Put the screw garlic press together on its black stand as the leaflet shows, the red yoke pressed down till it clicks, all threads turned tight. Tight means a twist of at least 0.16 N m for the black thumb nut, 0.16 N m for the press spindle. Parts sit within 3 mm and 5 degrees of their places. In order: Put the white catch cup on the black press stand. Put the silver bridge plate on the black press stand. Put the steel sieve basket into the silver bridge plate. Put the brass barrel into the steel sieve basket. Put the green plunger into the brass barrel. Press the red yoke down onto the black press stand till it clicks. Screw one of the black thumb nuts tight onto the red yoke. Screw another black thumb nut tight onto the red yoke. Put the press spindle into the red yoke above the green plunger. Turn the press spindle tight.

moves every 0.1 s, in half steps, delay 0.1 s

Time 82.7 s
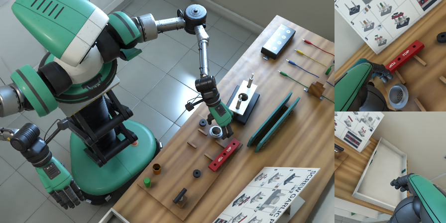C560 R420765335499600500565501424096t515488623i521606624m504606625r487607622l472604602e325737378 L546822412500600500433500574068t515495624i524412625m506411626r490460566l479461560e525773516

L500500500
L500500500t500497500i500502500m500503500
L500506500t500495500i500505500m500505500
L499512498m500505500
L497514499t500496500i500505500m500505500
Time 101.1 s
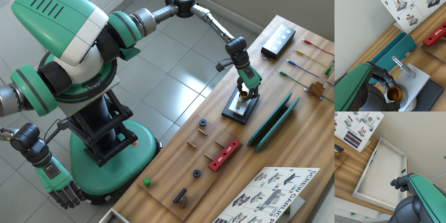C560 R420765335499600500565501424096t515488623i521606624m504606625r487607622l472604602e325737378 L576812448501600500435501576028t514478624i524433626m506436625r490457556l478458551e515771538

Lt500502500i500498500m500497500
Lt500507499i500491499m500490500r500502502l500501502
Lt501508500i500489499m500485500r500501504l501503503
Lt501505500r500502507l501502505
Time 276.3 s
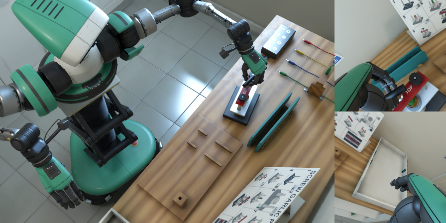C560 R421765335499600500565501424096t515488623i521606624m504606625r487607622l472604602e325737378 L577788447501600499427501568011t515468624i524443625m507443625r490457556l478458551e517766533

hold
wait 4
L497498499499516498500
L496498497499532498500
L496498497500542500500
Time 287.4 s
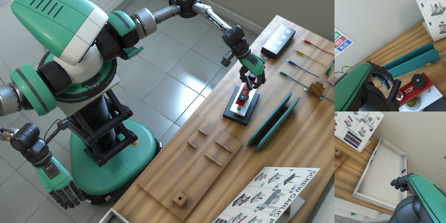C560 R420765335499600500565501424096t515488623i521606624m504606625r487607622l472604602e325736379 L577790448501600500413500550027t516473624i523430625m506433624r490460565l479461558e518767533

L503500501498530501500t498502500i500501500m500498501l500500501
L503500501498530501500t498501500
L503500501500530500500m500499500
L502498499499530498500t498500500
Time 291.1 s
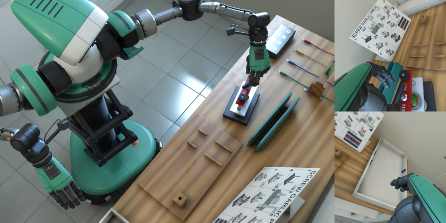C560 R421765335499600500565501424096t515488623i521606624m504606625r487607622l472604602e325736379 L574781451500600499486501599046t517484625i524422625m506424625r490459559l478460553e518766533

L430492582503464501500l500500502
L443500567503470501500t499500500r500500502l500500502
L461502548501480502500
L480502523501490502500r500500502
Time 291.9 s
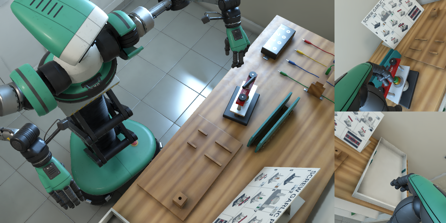C560 R420765335499600500565501424096t515488623i521606624m504606625r487607622l472604602e325736379 L560779468500600500462500592050t515486625i524421625m507421626r490460565l479461559e507771548

hold
hold
hold
hold
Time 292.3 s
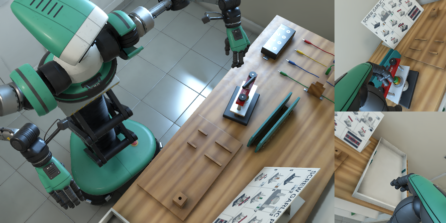C560 R420765335499600500565501424096t515488623i521606624m504606625r487607622l472604602e325736379 L560779468500600500462500593050t515486625i524421625m507421626r490460566l478461560e507771548

hold
hold
hold
hold
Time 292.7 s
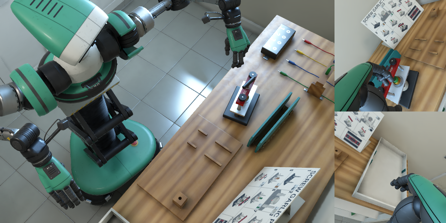C560 R420765335499600500565501424096t515488623i521606624m504606625r487607622l472604602e325736379 L560779468500600500462500593050t515486625i524421625m507421626r490460566l478461560e507771548

done
